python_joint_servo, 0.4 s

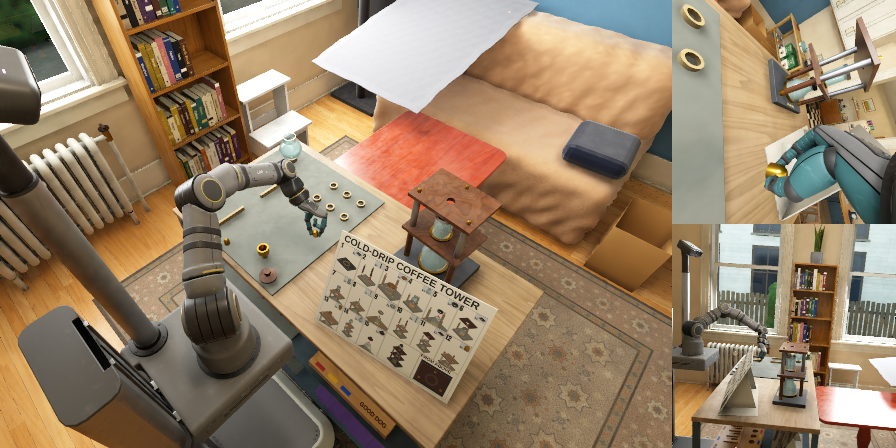R joints -61 59 -45 80 -2 69 80, 475 130 124, -32 -20 -93, 51 -86 1, 7, tips 14 25 104, 13 50 106, 5 38 53. Torso joints 587. Base. Camera -45 -462 1063, 47 46 -75, 69 -73 -1
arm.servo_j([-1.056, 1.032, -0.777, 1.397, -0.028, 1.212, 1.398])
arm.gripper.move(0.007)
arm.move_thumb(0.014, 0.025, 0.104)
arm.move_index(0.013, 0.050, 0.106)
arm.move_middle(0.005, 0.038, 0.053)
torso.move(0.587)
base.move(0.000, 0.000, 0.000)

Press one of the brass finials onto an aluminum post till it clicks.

arm.servo_j([-0.995, 1.343, -0.633, 1.044, -0.002, 1.437, 1.383])
arm.gripper.move(0.000)
arm.move_thumb(0.015, 0.042, 0.099)
arm.move_index(0.016, 0.033, 0.099)
